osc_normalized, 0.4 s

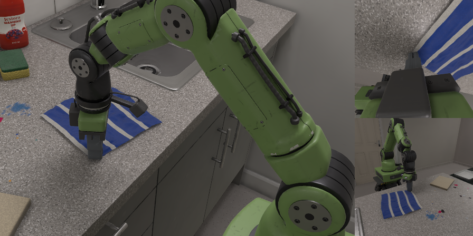R 446 -48 923, 0 0 -100, 46 -89 0, 1. Camera 58 527 1565, 28 -74 -62, -90 -42 10

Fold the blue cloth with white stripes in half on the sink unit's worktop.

[0.044, -0.076, 0.093, 0.003, -0.001, -0.168, 1.00]
